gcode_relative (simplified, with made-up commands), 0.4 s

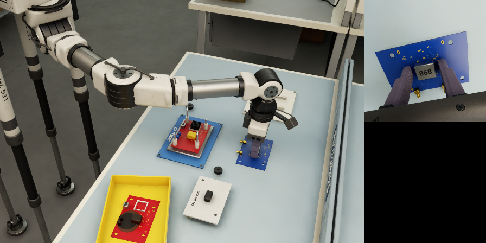R 875 151 16, -1 0 -100, 28 -96 0, 41. Base. Camera 1214 -689 837, -45 63 -63, 81 59 1

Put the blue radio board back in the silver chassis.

G91 G1 X0.0 Y0.1 Z-0.9 A0.0 B0.0 C0.0 S20.3
